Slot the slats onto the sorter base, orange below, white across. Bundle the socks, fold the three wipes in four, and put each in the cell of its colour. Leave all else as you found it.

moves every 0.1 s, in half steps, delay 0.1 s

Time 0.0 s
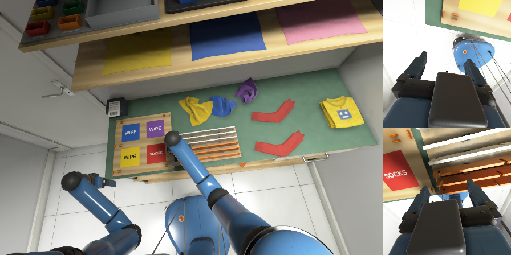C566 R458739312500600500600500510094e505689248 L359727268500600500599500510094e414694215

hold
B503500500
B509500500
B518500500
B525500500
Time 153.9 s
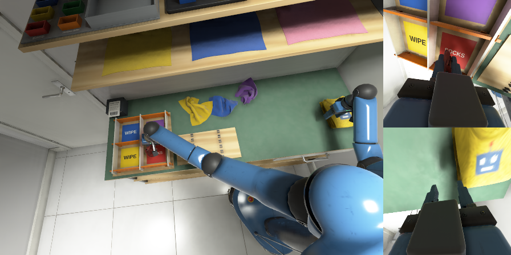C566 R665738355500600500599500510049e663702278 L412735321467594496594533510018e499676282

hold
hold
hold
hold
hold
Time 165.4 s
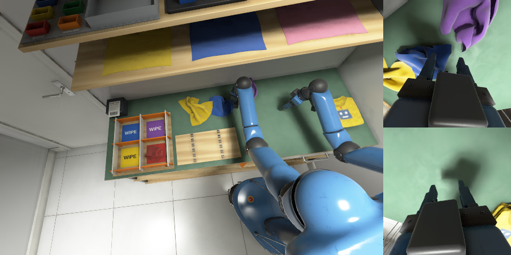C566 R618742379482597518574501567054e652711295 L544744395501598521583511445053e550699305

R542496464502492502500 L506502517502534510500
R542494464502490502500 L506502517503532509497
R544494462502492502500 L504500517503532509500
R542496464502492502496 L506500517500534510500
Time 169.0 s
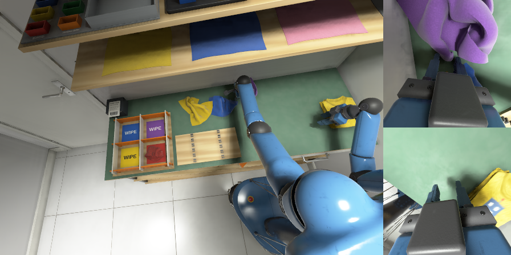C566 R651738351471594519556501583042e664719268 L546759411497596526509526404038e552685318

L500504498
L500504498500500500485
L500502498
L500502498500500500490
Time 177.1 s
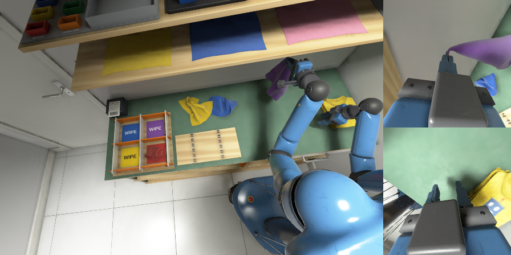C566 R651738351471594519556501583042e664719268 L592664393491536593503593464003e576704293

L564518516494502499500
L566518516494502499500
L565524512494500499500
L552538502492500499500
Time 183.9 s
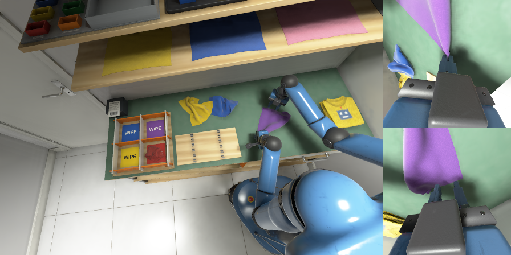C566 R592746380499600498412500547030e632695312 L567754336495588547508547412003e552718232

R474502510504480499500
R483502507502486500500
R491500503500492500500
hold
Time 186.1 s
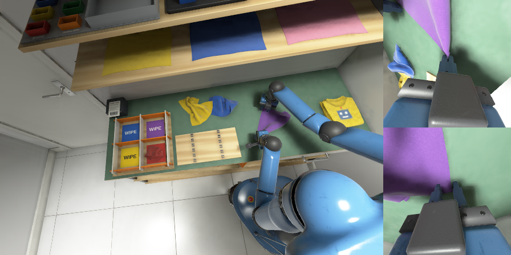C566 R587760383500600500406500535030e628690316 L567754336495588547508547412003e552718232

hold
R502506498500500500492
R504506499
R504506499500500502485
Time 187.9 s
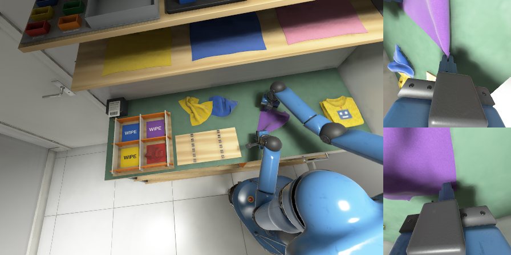C566 R589759382500600500406500535000e630692314 L567755336495588547508547412003e552718232

R505486497
R507492497500500502540
R509496497500500502540
R509498495500500500534
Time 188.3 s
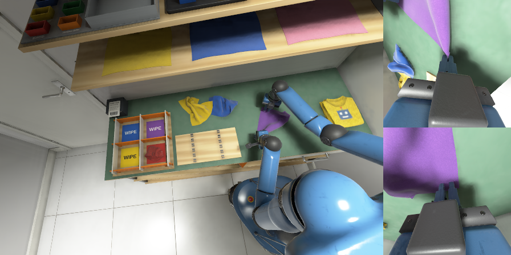C566 R590757381499600500406499535026e631694313 L567754336495588547508547412003e552718232

R507500497
hold
R500498500
hold
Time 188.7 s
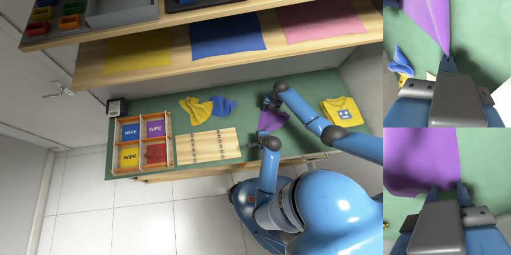C566 R591757381500600500406500535046e632695312 L567754336495588547508547412003e552718232

hold
hold
R500510500
R500518500
R500512500
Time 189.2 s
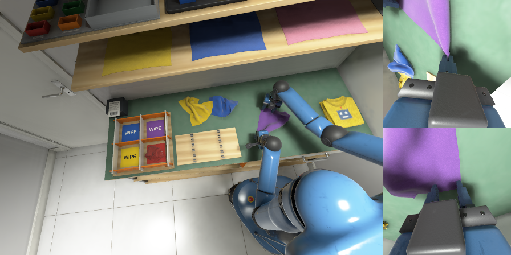C566 R591759381500600500406500535046e631694312 L567754336495588547508547412003e552718232

hold
hold
hold
R500504500
R500508500
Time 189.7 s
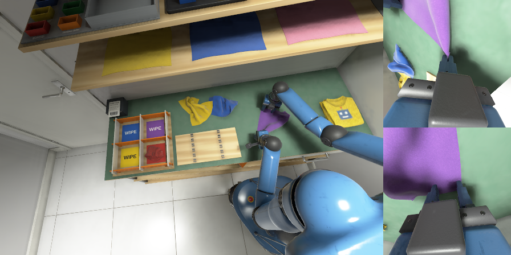C566 R591760381500600500406500535046e631694312 L567754336495588547508547412003e552718232

R500510500
R500512498
hold
R500510500500500500496
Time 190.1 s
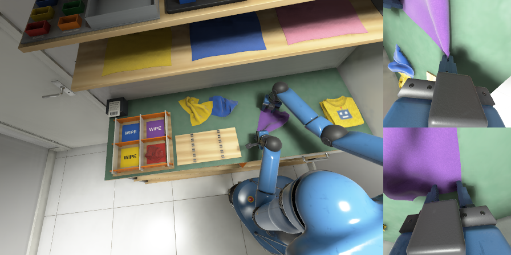C566 R591760381500600500406500535046e631694313 L567754336495588547508548412003e552718232

hold
R500510498500500502495
hold
R500508500500500502496
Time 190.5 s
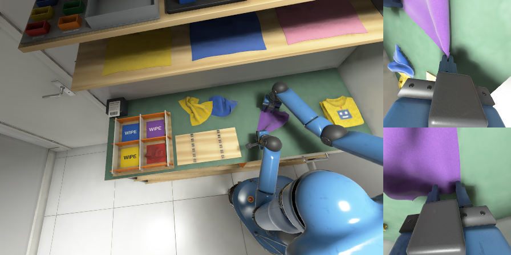C566 R591760381500600500406500535042e631694313 L567754336495588547508547412003e552718232

hold
R498510500500500500495
hold
R498508500502500502495
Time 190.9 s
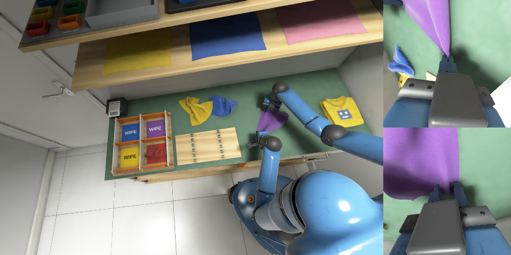C566 R591760381501600499406501535034e631693313 L567754336495588547508548412003e552718232

hold
R498510500500500502496
hold
R498510500500500502494
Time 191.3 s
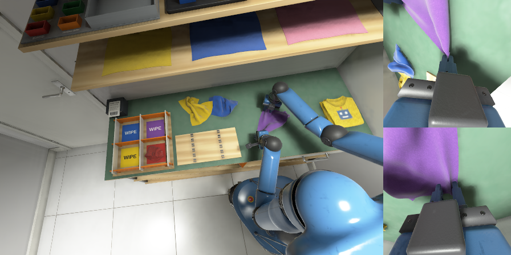C566 R591760381500600500406500535027e631694313 L567754336495588547508548412003e552718232

hold
R500510498500500500495
hold
R500508498500500500495
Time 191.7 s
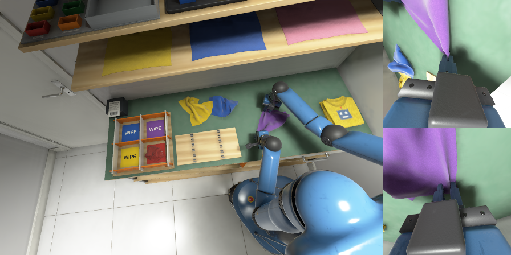C566 R591760381500600500406500535019e631694313 L567754336495588547508547412003e552718232

R500510498
R503510496500500500492
R503510496500500500492
R505512495498500500495
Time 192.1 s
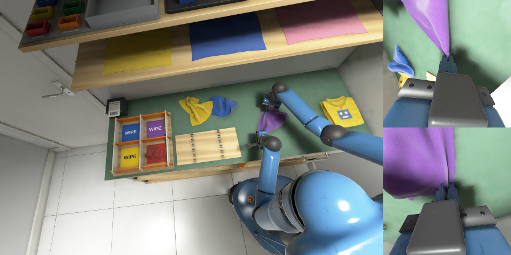C566 R590760382500600501406499535009e631694313 L567754336495588547508547412003e552718232

R505512495498500500495
R505512495498500500495
hold
hold
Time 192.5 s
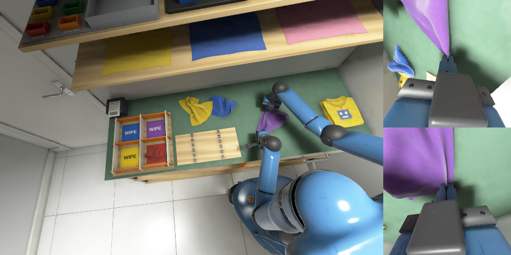C566 R590759382499600501406499535007e631694313 L567754336495588547508547412003e552718232

hold
R505512493
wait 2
R507502495 L500492502498502502500
R511490494500504498500 L501484504498504502500
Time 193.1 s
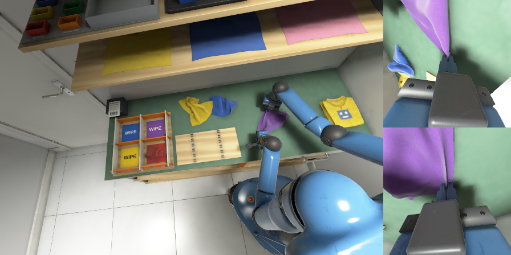C566 R591759382499600500406499535005e631694313 L567754336495588547508547412003e552718232

R513474496504508499500 L503474507499508504500
R512456498508510501500 L503464509501510506500
R517446496510514503500 L502456510502514510500
R521442495514520504500 L504452513502520512500
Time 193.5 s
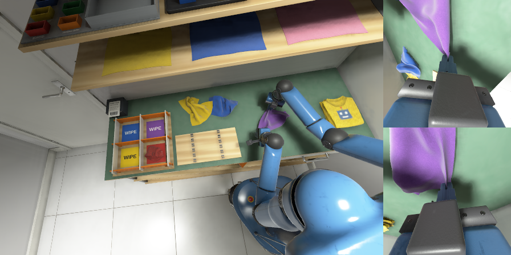C566 R594748381498600507410495544004e634699308 L567745338495588548496548412003e553718236

R525442494515524506490 L506448515504524515500
R528446490517528509500 L506448517506524517500
R530448490517528509500 L506448517507526517500
R530448490517528507500 L507448519507526517500
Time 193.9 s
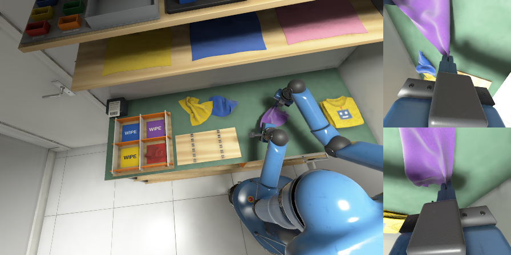C566 R600736379494598521422482560003e639705301 L569733342494585553473550418003e554719241

R530446490517528507500 L505448519507526517500
R530446490517528509500 L506448517507526517500
R530446490517528509500 L507448517507526517500
R530448488517526509500 L507448519507524517500
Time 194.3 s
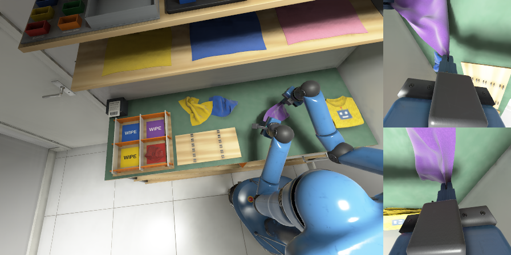C566 R607724377494593536437469571003e643709295 L570722346494581559451549428003e556719247

R530446486517526509500 L507448519507524517500
R529446484517526511500 L505450519506522517500
R527448482518524515500 L505448519506520517500
R527448480518524517500 L505448519506520517500
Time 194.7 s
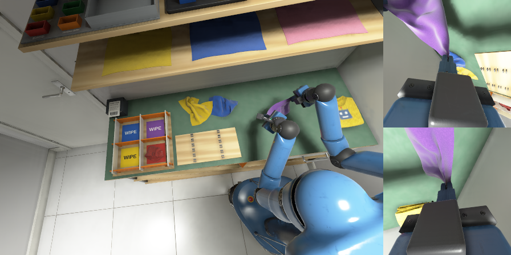C566 R613712373493587549456453576003e646712290 L571710350493577564434544440003e558719255

R530446478518524517500 L505448519506518517500
R530446476518522517500 L505448519506518517500
R528448476518522517500 L507448519506518517500
R528448478518522517500 L507450519506518517500
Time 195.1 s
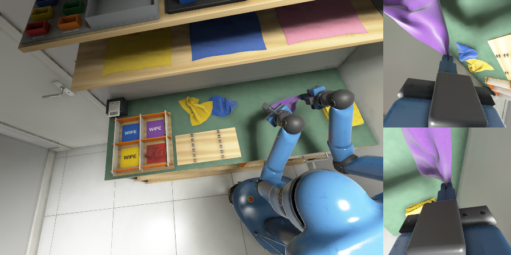C566 R620700368492578562476438575003e649714285 L573699355493573568421537452003e561717265

R525452480516520517500 L505454519504516515500
R523458481512518514500 L504460517504514513500
R516468486509514509500 L502470512502510510500
R509478491507510507500 L503480507503508507500
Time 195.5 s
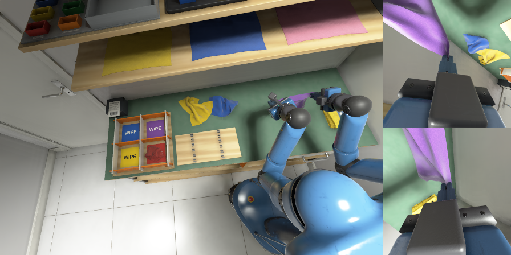C566 R624692364493572569491430571003e650715283 L573691358493571570413530461003e564715273

R507490495 L502490502
hold
hold
hold
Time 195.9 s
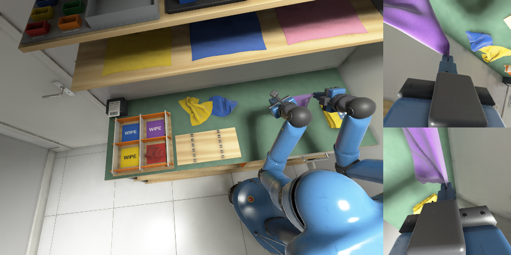C566 R625691364493571570493430571003e650715282 L574690358494570571413530462003e564715274

hold
R500498500
hold
hold
hold
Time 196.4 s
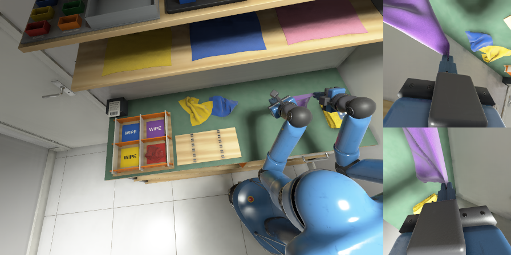C566 R625691364493571570493430571003e650715282 L574690358494570571413530462003e564715274

hold
hold
hold
hold
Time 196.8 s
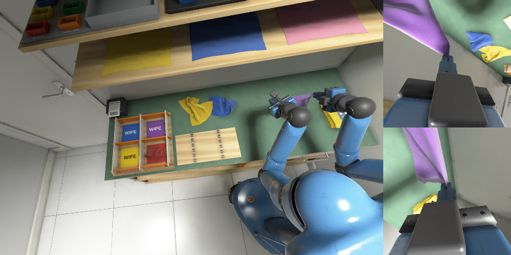C566 R625691364493571570493430571003e650715282 L574690358494570571413530462003e564715274

hold
hold
hold
hold
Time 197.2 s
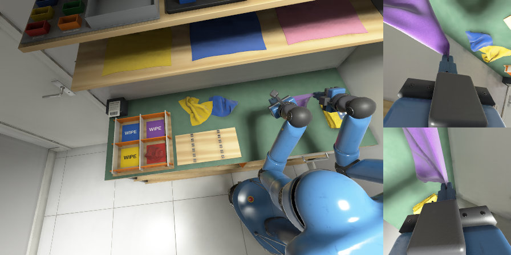C566 R625691364493571570493430571003e650715282 L574690358494570571413530462003e564715274

hold
hold
R501506492 L499506492498500502500
R503514482496500499500 L500514484496500501500
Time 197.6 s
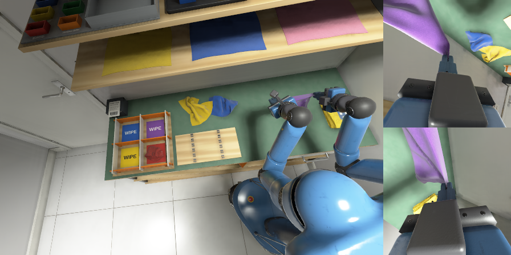C566 R625691363493571570493430571003e651715282 L574691358493571571413530462003e564715273

R504526476492500499500 L502526476492500499500
R503538478490502499500 L501538478490500499500
R500550498490502499500 L498550498490500500500
R499558520490500500500 L497558520488500500500
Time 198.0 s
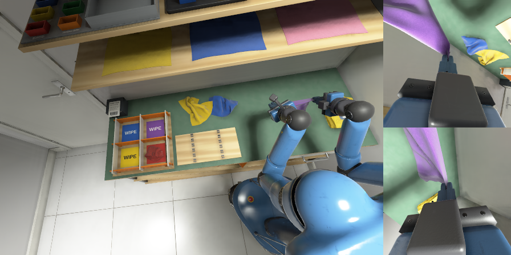C566 R625698359494575566493434575003e653717277 L574697354494575566413528460003e562717268

R499560532490500500500 L497560532488500498500
R497558534488500498500 L497558534490500499500
R497556534490500499500 L497556536490500500500
R497554536490500499500 L496554538490500500500
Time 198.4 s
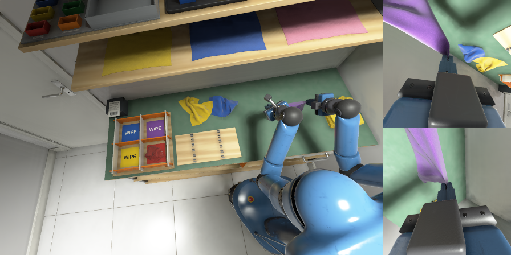C566 R625711366494581559492441580003e654717277 L573711361494580559413525458003e561716269

R496550540490500499500 L496550540492500499500
R497548544492500501500 L496548542492500499500
R497548546492500501500 L495548546490500499500
R495546546490500499500 L495544548490500499500
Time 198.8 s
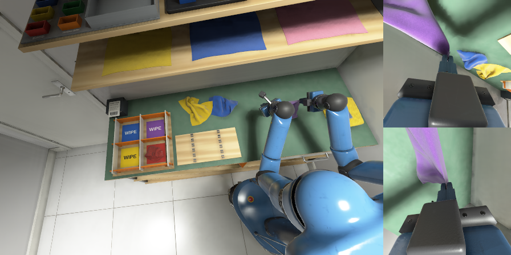C566 R624723375494585553492447584003e653715282 L572722370495585553413523456003e561715274

R495544546490500499500 L495544548492500501500
R495544546492500499500 L495544546492500501500
R497544546492500499500 L495544546492500499500
R497544546492500499500 L495544548492500499500
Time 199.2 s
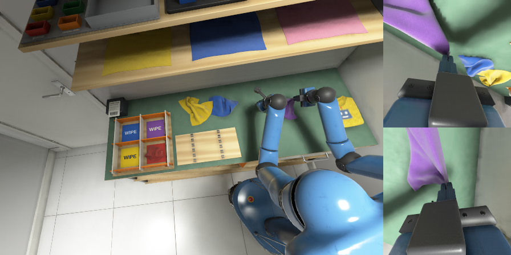C566 R623733385495588547491453588003e651713290 L571733380495588547413520454003e561712282

R495544548490500499500 L495544548490500499500
R495544548490500499500 L495544548490500500500
R497544548488500500500 L495542548490500500500
R497542548488500500500 L495542548488500498500
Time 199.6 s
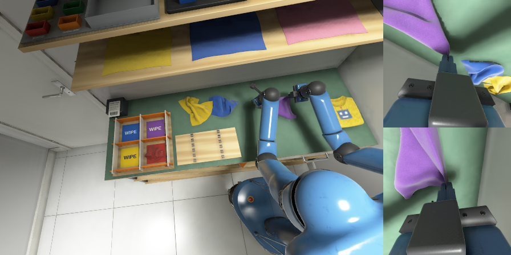C566 R621744396496592540491460591003e649707301 L570743391496592540414516453003e562707292

R495542548488500498500 L497542548488500498500
R495542546488500498500 L495540548488500500500
R495536544490500499500 L495536544490500500500
R496530538490500499500 L496530538492500499500
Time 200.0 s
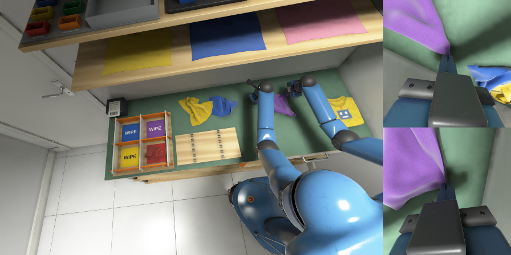C566 R620755408497595530490470595003e646698314 L569754402497595530414512451003e562698305

R498522528492500499500 L498522528494500499500
R499514518496500499500 L499512520496500499500
L499504510
hold
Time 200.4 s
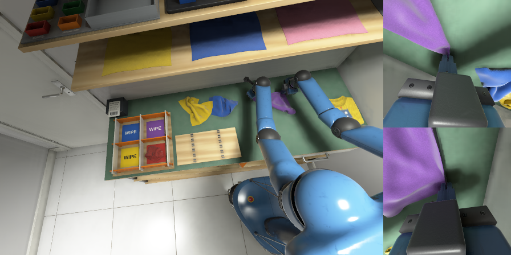C566 R620758412497597526490474596003e644692321 L569757407498596526414511451003e562691313

R500504500
hold
L500502500
hold
hold
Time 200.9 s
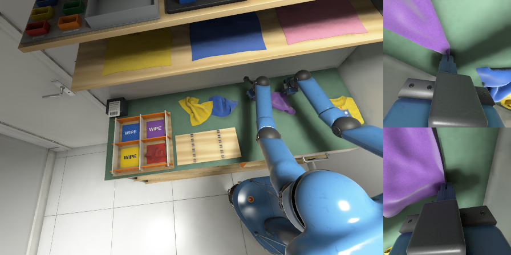C566 R620758412497597526490474596003e644692321 L569757407498596527414511451003e562691312

hold
L498500500498500500524
hold
hold
hold
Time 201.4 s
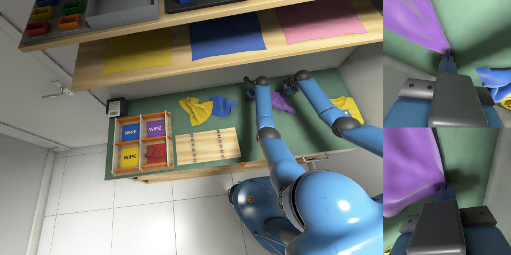C566 R620758412497597526490474596003e644692321 L569758407498597526414511450021e562691313

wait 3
R498504500
hold
hold
L500488498
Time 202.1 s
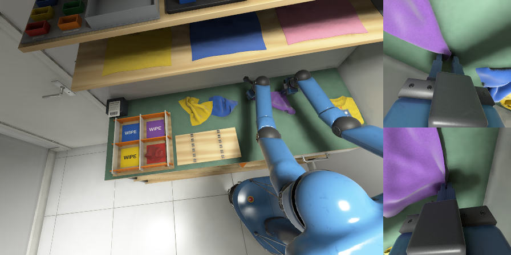C566 R620758412497597526490474596003e644692321 L569757407498597526414511450027e562691313

L499472496
L496458489
L493452483498496500500
L495462481497486495500
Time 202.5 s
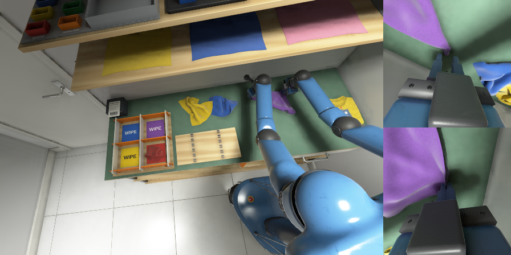C566 R620758412497597526490474596003e644692321 L568749404497597526414511449027e562694310

L496478483495474491503
L496486485493468491500
L496488483491468491505
L497488481492470489500
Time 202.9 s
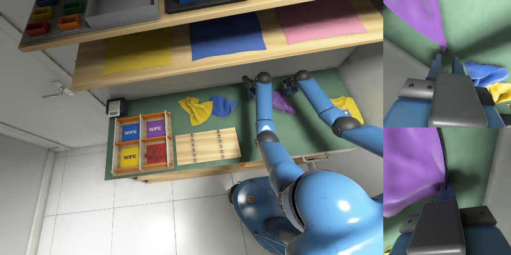C566 R620758412497597526490474596003e644692321 L567745400499598521429514431032e561695309

L497486481494470489500
L497488481494468489500
L497488479494468489504
L497488479491470491500
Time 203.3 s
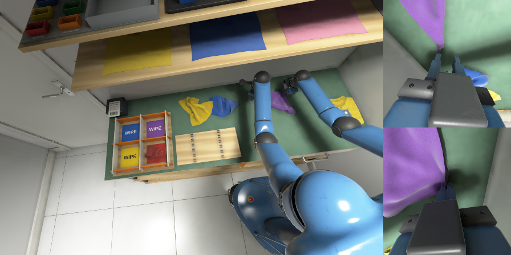C566 R620758412497597526490474596003e644692321 L566741395504599516451516414036e559696307

L497488481491470491500
L496486483494468489500
L497488481494468489503
L497488481494470489500
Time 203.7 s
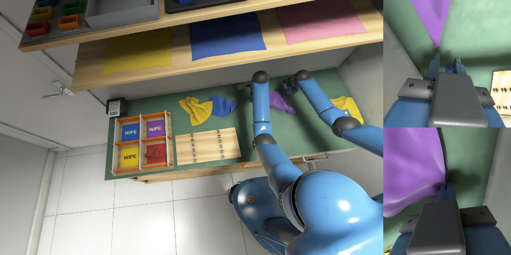C566 R620758412497597526490474596003e644692321 L566738391508599512474514404039e558698306

L497488481494470489500
L497488481491470491500
L499488482491470491504
L499488482494468489500
